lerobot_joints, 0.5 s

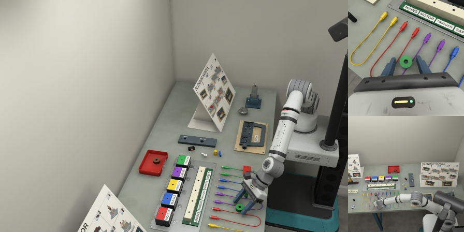R joints -78 46 80 -51 32 -101, 302 712 20, 50 41 -76, 63 -78 0, 56. Torso joints 415. Base. Camera 202 1760 1269, 27 -76 -59, -95 -30 -5
{"j1.pos": -78.2, "j2.pos": 45.8, "j3.pos": 80.1, "j4.pos": -51.2, "j5.pos": 31.5, "j6.pos": -101.2, "grip.pos": 51, "t1.pos": 414.8, "forward.pos": 0.0, "left.pos": 0.0, "turn_left.pos": 0.0}

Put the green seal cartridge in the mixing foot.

{"j1.pos": -78.3, "j2.pos": 45.7, "j3.pos": 80.2, "j4.pos": -51.3, "j5.pos": 31.6, "j6.pos": -101.0, "grip.pos": 12, "t1.pos": 414.8, "forward.pos": 0.2, "left.pos": 0.0, "turn_left.pos": 0.0}
